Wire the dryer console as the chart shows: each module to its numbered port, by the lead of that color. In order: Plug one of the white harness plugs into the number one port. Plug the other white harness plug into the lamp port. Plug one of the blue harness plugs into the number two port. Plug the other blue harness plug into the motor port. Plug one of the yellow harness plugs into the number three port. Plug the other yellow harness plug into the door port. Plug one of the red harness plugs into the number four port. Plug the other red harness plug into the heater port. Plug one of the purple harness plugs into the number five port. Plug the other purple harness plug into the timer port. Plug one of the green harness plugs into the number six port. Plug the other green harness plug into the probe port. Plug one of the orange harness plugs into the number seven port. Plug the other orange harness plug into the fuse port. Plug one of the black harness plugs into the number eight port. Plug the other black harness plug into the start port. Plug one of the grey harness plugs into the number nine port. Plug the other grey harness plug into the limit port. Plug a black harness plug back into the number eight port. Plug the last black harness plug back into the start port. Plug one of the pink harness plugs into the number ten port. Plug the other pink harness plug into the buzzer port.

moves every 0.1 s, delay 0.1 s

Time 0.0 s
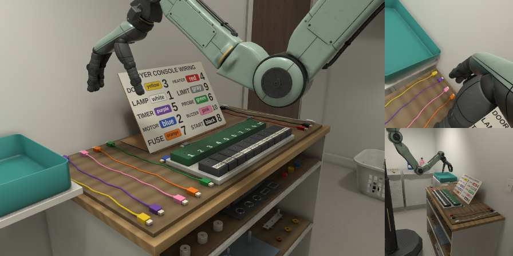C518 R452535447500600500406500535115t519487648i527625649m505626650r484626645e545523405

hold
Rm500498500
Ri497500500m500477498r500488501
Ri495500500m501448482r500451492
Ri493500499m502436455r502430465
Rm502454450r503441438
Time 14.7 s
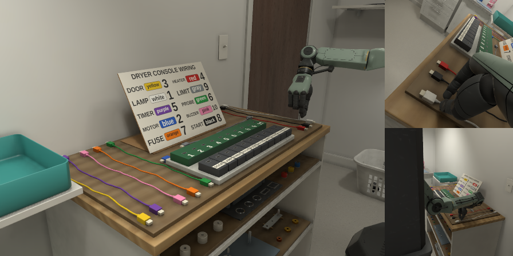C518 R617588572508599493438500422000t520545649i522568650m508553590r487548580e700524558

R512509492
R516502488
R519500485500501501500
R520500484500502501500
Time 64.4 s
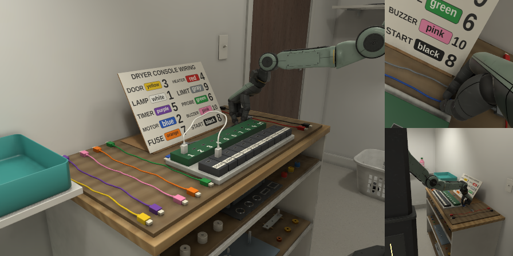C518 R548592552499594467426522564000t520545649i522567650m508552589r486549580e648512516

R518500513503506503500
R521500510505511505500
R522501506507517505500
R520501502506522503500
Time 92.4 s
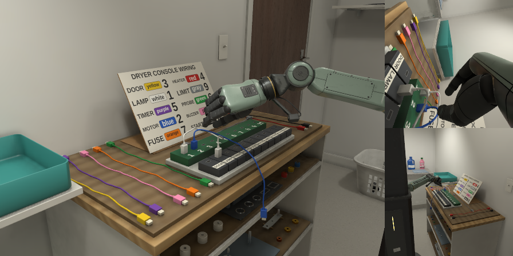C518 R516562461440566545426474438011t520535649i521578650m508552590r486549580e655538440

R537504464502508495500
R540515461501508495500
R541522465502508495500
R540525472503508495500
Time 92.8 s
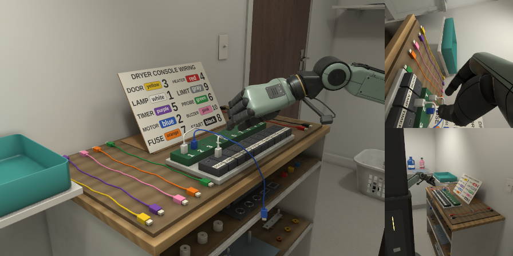C518 R532563446450569553417480447011t520535649i521578650m508552590r486549580e669540437

R541531482504509496500
R542536492505511497500
R538541499505509497500
R529544503504507497500
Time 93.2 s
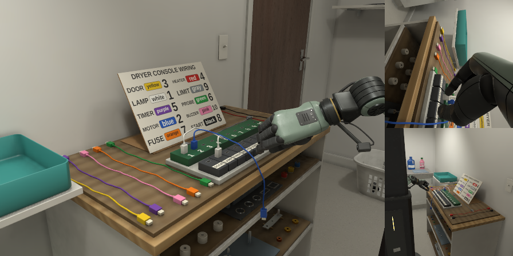C518 R551576438463568563409488459011t520535649i521578650m508552590r486549580e682539441

R518547504500505495500
R508548503496502493500
R502544503494501493500
R499538502494501494500
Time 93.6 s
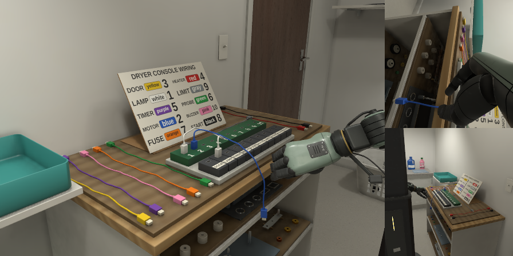C518 R561596440472569566406495466011t520535649i521578650m508552590r486549580e684538442

R498528501495501495500
R499519500496500496500
R500510500497500498500
hold
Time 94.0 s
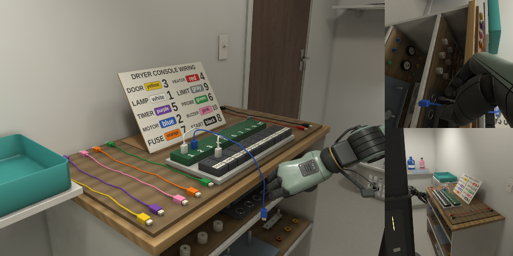C518 R560610440478576562406500467011t520535649i521578650m508552590r486549580e680539440

hold
R497504501500505500500t500499500i500501500
R493509502501510500500t500497500i500503500
R489513502503515501500
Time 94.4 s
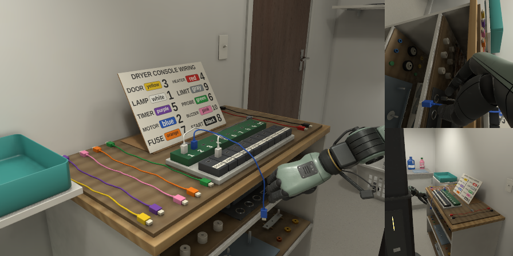C518 R560611441481577561405500470011t520535649i521578650m508552590r486549580e678539439

R488516502505518502500
R488515502506518503500t500499500
R490514502507515503500
R492512503507512503500
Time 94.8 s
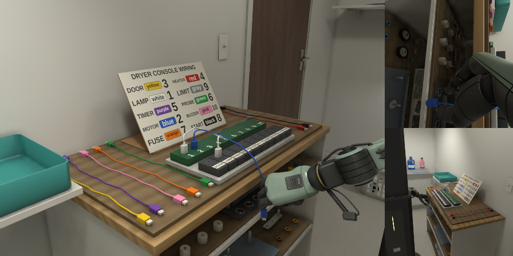C518 R556618442495572569400498495015t519532649i521580650m508552590r486549580e663539435

R493511504506509503500
R496512507504506502500
R499513511
R500511513
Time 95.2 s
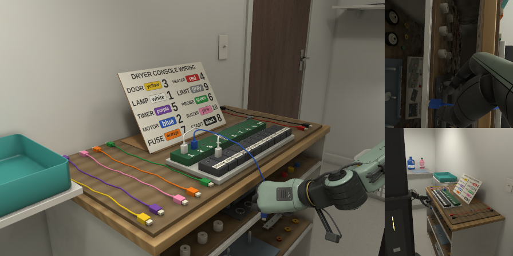C518 R553623445503565576401494509015t519532649i521580650m508552590r486549580e649537429

R501509512
R500507509
R500505505
R500503502
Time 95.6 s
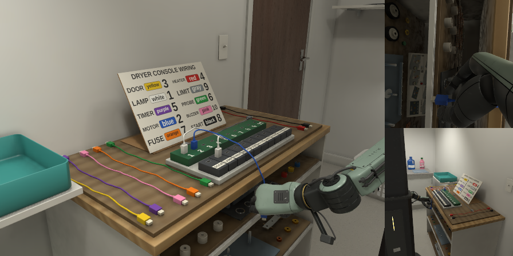C518 R553627450503565576401494509015t519532649i521580650m508552590r486549580e647537429

R500501501
hold
hold
Rt500503500i500499500
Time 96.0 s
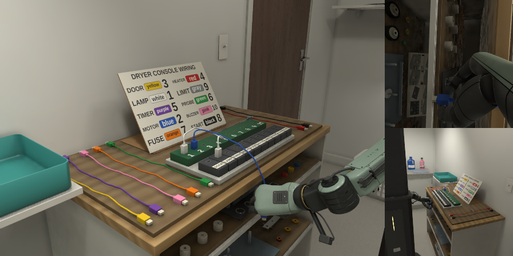C518 R553628451503565576401494509015t519532649i521580650m508552590r486549580e647537429

Rt500506500i500496500
Ri500496500
Rt500505500i500496500
Rt500505500i500496500
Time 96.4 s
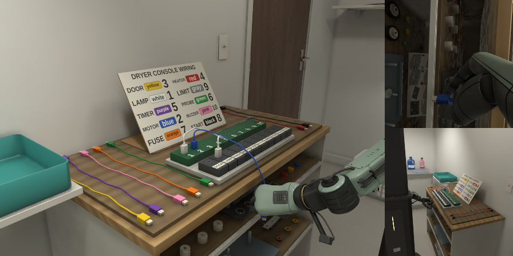C518 R553628451503565576401494509009t520537649i521577650m508552590r486549580e647537429

Rt500505500i501496500
Rt500502500i500498500
Rt501512496i502489496m500500498r500500498
Rt503524491i504477491m500499496r500500496
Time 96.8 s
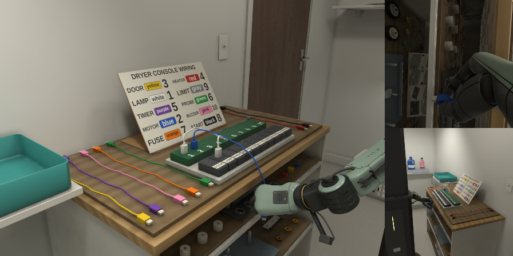C518 R553628451503565576401494509005t520540649i521575650m508552590r486549580e647537429

Rt504533485i506468486
Rt504532486i505470487m500500496r500500496
Rm500500496r500500497
Ri505469487m500500496r500500497
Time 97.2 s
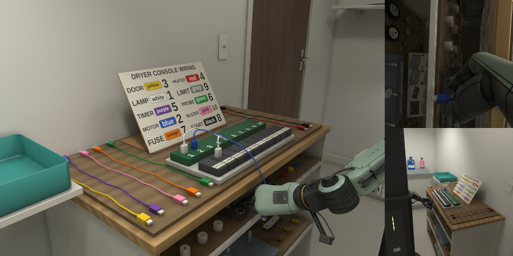C518 R553628451503565576401494509001t519542648i521573649m508552586r486549576e647537429

Rm500500496r500501497
hold
Rt506531487m500500496r500501497
hold
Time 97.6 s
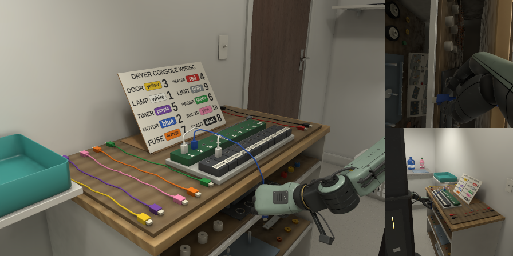C518 R553628451503565576401494509000t517543648i525572650m508552581r486550572e647537429

R501499499500500501500t508531487m500501497r500501497
R504497496500499502500
R509494493500498502500
R515491490500496503500t509531486m500501499r500501499
